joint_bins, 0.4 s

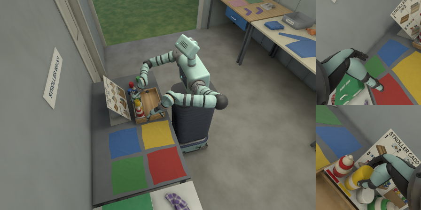R joints 71 32 -59 101 70 -95 98, 517 8 175, -2 11 -99, 98 18 0, 42, tips 14 10 104, 19 64 105, 3 65 105. L joints 30 125 -11 117 127 -66 48, 415 379 397, 0 0 -100, -100 0 0, 81, tips 13 10 103, 18 -89 104, 3 -90 105. Torso joints 273. Base. Camera 499 1064 1356, -10 -63 -77, -97 23 -7

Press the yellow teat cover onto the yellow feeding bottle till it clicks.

128 127 128 127 128 129 127 84 128 128 128 128 128 128 128 128 128 126 127 130 127 128 128 128 255 128 128 128 128 128 128 128 128 128 128 128 128 128
